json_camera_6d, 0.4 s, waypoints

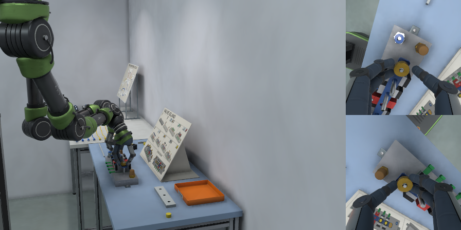R -223 217 1704, 0 98 21, -89 -9 46, 20, tips 0 -18 144, 12 19 146, -12 19 146. L -288 171 1914, 0 98 21, 80 -13 59, 33, tips 0 25 145, 12 -25 147, -12 -24 146. Base. Camera 1453, 0 -98 -21
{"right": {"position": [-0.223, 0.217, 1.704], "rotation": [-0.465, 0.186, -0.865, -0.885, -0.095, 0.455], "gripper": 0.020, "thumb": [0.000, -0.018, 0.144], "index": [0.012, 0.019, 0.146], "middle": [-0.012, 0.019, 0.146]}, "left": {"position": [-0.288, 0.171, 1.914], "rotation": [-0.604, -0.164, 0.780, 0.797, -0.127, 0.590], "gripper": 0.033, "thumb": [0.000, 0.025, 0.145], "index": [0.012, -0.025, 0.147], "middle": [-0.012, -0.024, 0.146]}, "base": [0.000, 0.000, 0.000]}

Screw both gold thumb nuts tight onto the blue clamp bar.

{"right": {"position": [-0.223, 0.217, 1.704], "rotation": [-0.359, 0.194, -0.913, -0.934, -0.073, 0.351], "gripper": 0.007, "thumb": [0.000, -0.017, 0.144], "index": [0.012, 0.018, 0.145], "middle": [-0.012, 0.018, 0.146]}, "left": {"position": [-0.288, 0.172, 1.913], "rotation": [-0.599, -0.166, 0.784, 0.801, -0.125, 0.586], "gripper": 0.025, "thumb": [0.000, 0.022, 0.145], "index": [0.012, -0.021, 0.147], "middle": [-0.012, -0.021, 0.146]}, "base": [0.000, 0.000, 0.000]}
